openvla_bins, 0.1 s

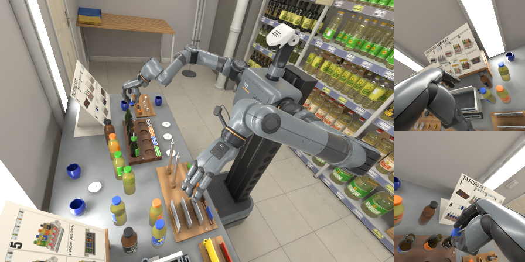R -334 -154 970, -17 75 64, -97 -22 1, 16, tips 17 29 123, 25 61 125, 6 62 124, -14 43 56. L 15 133 539, -17 75 64, 68 -38 63, 96, tips 17 13 122, 29 -106 123, 6 -107 125, -18 -107 121. Base. Camera 815, 17 -75 -64

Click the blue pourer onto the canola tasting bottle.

130 144 121 128 127 129 3 128 128 128 128 128 128 128 128 128 128 128 128 128 128 128 128 128 128 255 128 128 128 128 128 128 128 128 128 128 128 128 128 128 128
